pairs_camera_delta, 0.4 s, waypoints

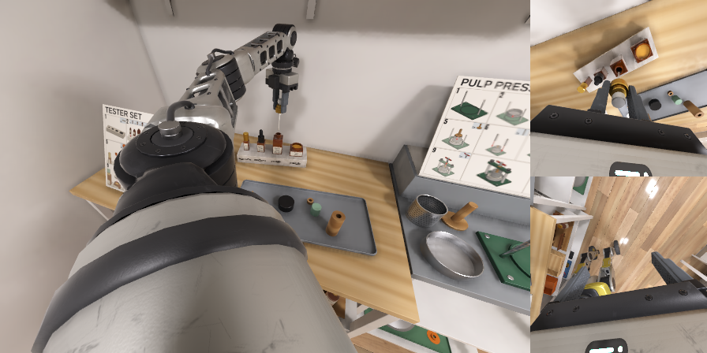R 338 281 -73, 0 73 69, 37 64 -67, 110. L 54 -255 680, 0 73 69, 65 53 -55, 31. Base. Head 68 43. Camera 516, 0 -73 -69

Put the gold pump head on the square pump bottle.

R: position x=+0 y=+0 z=+0 | L: position x=+1 y=+37 z=+35 rotation rx=+0.0 ry=+0.1 rz=+0.1 grip=-10 | base forward=+0 left=+0 turn_left=+0.0 | head pan=-0.1 tilt=+0.0
